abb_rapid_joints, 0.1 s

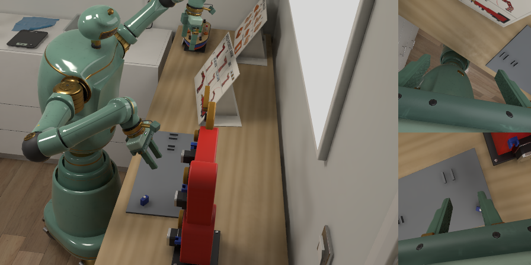R joints 101 86 -62 112 -123 105 -7, 488 -441 195, 49 6 -87, 2 -100 -5, 44. L joints 149 32 -101 83 -104 147 -154, 440 176 342, -14 -2 -99, 48 -88 -5, 110. Torso joints 241. Base. Camera 808 -1513 1128, -14 80 -59, 97 21 6
T_ROB_R: MoveAbsJ [100.8,86.1,-62.0,112.3,-123.0,104.7,-7.0], vmax, fine, tool0;
T_ROB_R: g_MoveTo 43.9;
T_ROB_L: MoveAbsJ [148.8,31.9,-101.0,83.0,-103.5,146.9,-154.0], vmax, fine, tool0;
T_ROB_L: g_MoveTo 110.0;
Set_torso [241.4];
Set_base [0.0,0.0,0.0];

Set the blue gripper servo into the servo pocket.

T_ROB_R: MoveAbsJ [98.6,85.3,-63.8,110.8,-125.2,109.7,-3.8], vmax, fine, tool0;
Set_base [-0.1,0.0,0.0];
